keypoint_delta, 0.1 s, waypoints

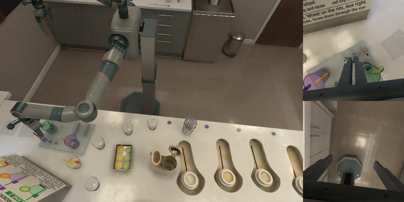R -738 805 1171, 0 100 0, 9 0 100, 128. L -695 1060 439, -7 99 -12, -86 0 51, 8. Base. Camera 1202, 1 83 55, 100 -1 0

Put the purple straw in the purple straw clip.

R501500500499499500499500500 L500500500504499497496500502 B500500500
